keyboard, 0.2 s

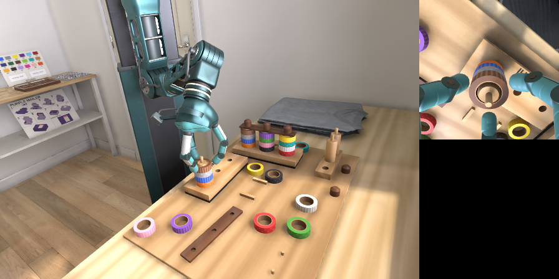R -52 335 555, 0 100 0, 49 0 87, 51, tips 0 -34 152, 30 17 152, -29 17 152. Base. Camera 436, -4 45 89, 100 10 0

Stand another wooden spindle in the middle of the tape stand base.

> d19 r18 w5 q2 x8
